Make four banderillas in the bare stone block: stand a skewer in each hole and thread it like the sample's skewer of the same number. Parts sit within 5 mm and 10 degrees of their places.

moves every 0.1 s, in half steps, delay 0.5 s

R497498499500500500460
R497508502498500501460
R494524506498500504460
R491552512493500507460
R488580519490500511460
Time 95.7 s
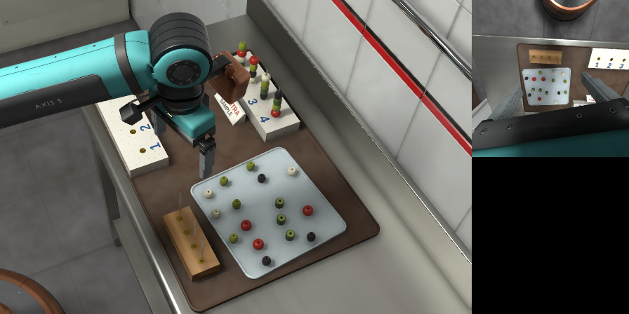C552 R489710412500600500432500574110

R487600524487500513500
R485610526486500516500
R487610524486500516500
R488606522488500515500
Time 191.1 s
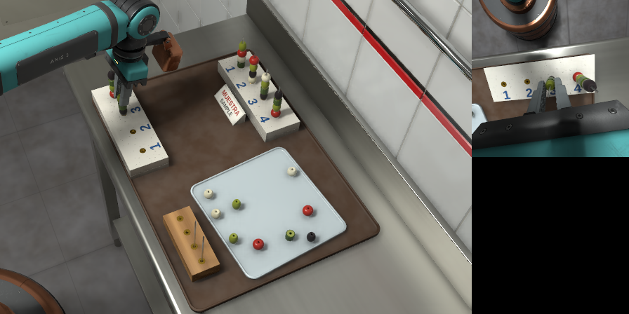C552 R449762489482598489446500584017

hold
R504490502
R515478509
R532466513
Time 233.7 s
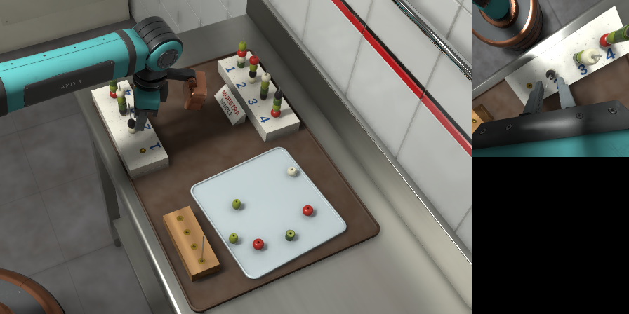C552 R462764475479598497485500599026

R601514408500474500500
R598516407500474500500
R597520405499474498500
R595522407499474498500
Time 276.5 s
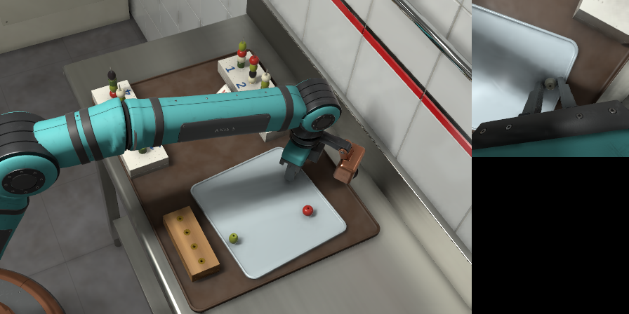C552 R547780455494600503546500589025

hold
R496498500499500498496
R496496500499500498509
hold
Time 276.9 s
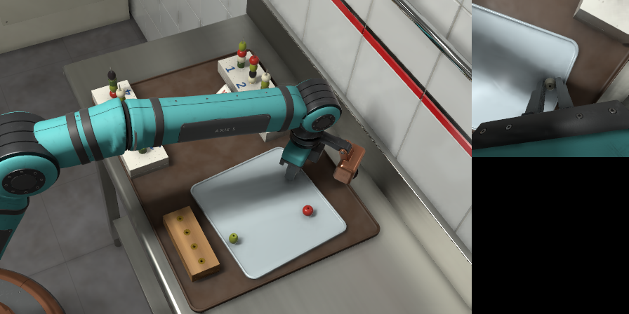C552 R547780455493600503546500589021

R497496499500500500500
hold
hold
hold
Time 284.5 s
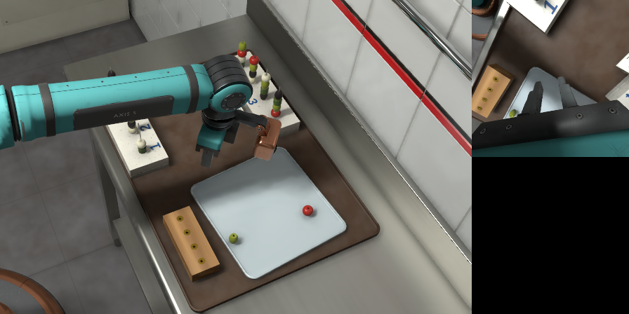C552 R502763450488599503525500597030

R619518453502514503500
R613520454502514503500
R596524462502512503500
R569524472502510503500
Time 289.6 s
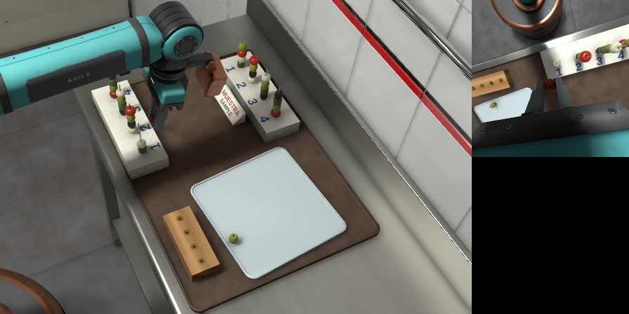C552 R470746461481598491458500591022

R492500495
R486502492
R482504490
R483506492
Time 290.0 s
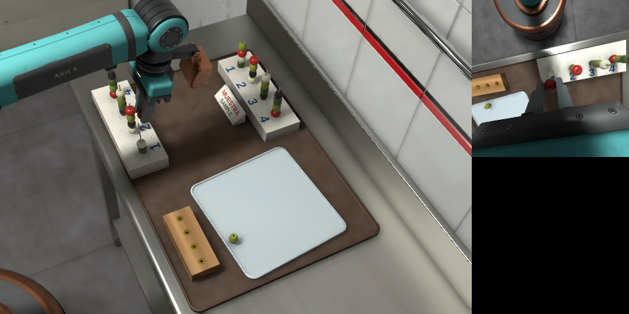C552 R465745463481598490454500589022

R488510496
R493514497
R497516499
R497520499
R498526501
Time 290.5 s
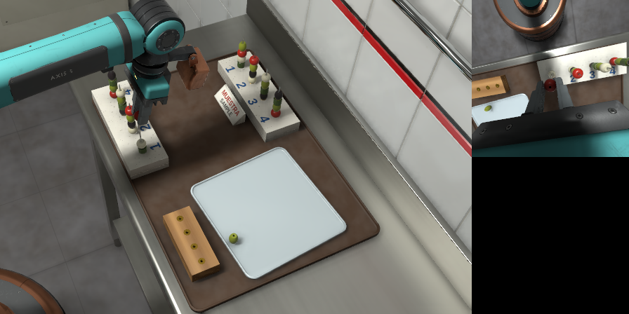C552 R463746462481598490454500589022

R500534500
R500546500
R500554500
R500554500
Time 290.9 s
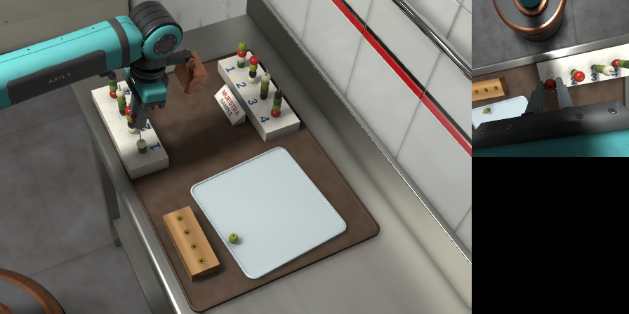C552 R462748462481598490454500589022

R500544500
R500532500
R500518500
R498508501
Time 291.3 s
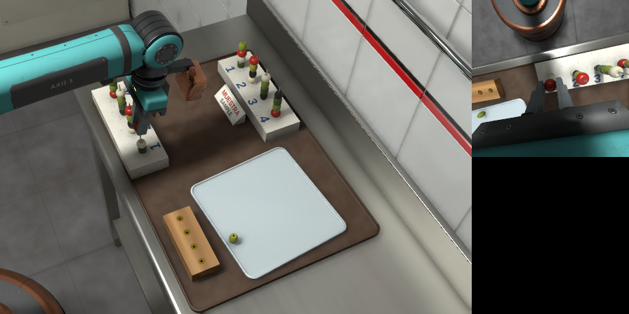C552 R462755462481598490454500589022

hold
R497500499
hold
hold
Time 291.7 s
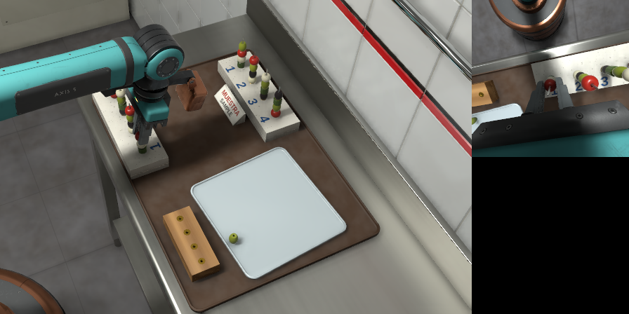C552 R462762462481598490454500589022

hold
R499498498500500500510
hold
hold
hold
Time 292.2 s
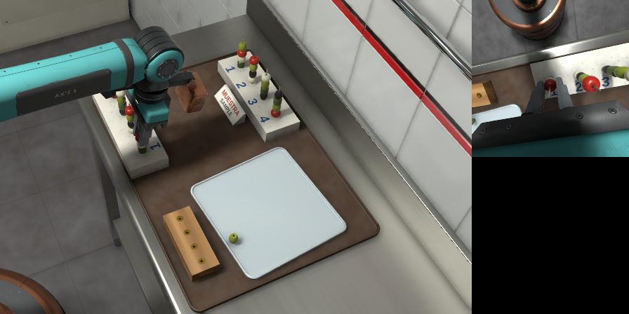C552 R462763462481598490454500589022

R500496500
R510486505
R523472511
R542460512
R559456504
R576466475
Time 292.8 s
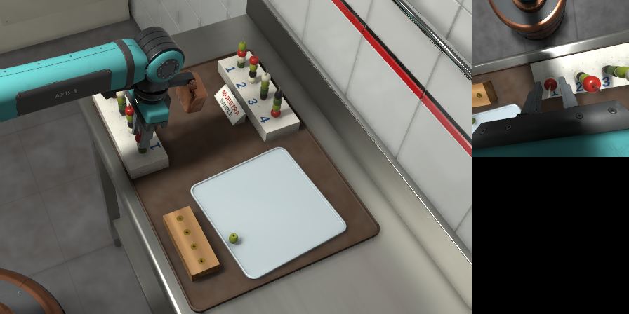C552 R462763462481598490454500589032

R588482444
R590500417
R588512402499500498497
R583520395499500498496
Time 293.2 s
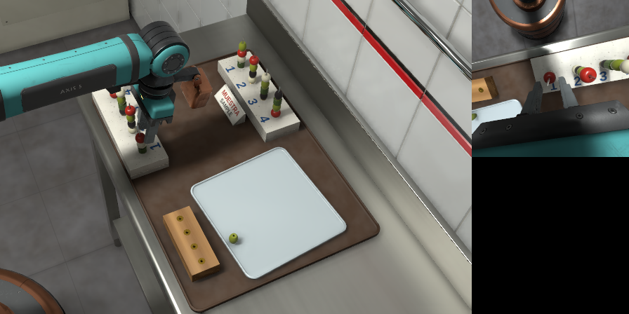C552 R466760464481598490454500589032

R580522393
R577526392499500498497
R576528390
R574530391
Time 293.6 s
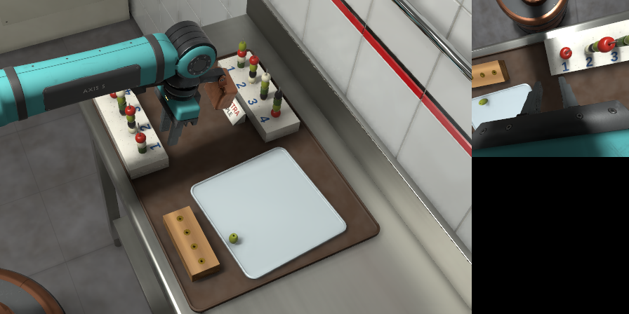C552 R480756457481598491454499589032

R572534392
R570538396
R564538402
R550536425
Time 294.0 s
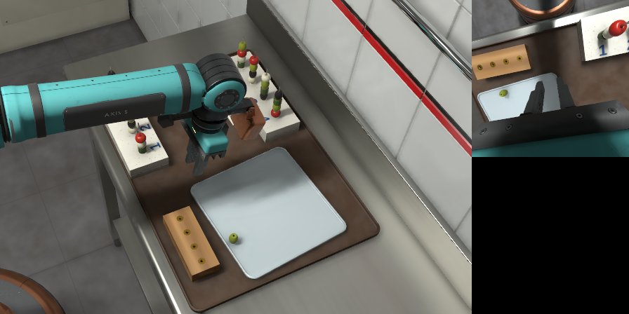C552 R494760439481598491454500589025

R532528450
R515518474
hold
hold
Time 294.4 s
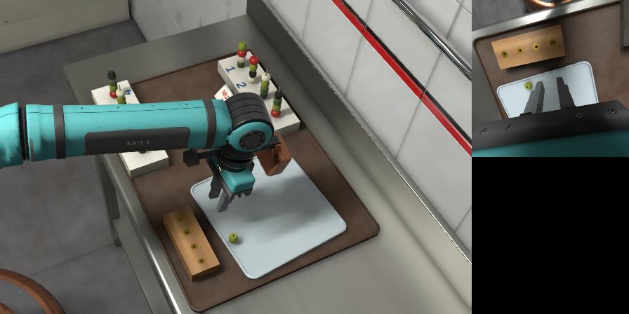C552 R506766422481598491454500589025

hold
hold
R498514501
R497530502
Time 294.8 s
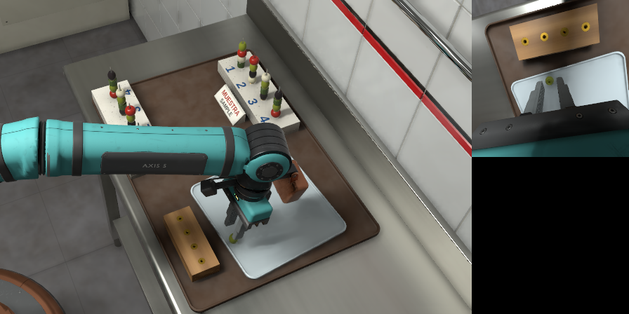C552 R514771411481598490454500589025

R498540501
R497538499
R497524499
hold
hold
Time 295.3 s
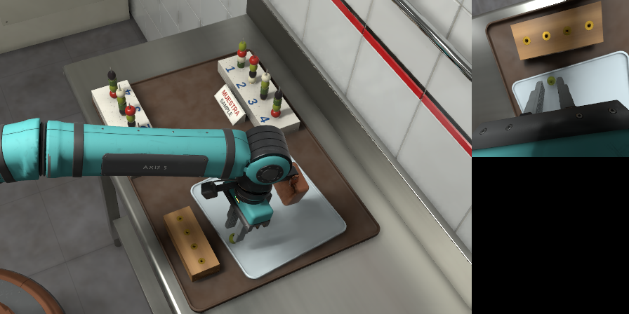C552 R514772411482598490454500589025

R496498500500500500497
R497498499500500500496
hold
R498496501500500500497
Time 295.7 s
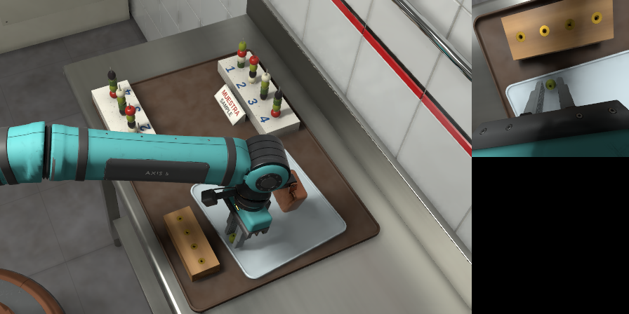C552 R514779411482598490454500589025

hold
hold
hold
R497498499
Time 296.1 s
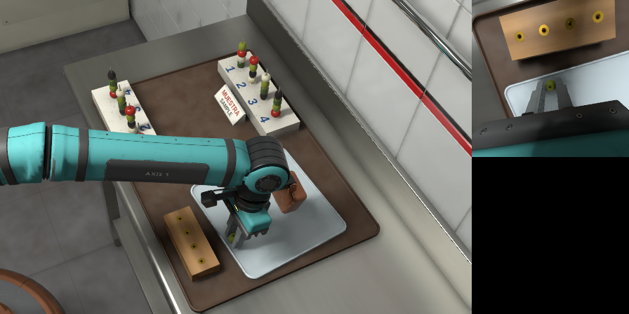C552 R514779411482598490454500589021

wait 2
R491474505500498500500
R483450515
R462424537500494500500
R442414559500492500500
R423416578500488500500
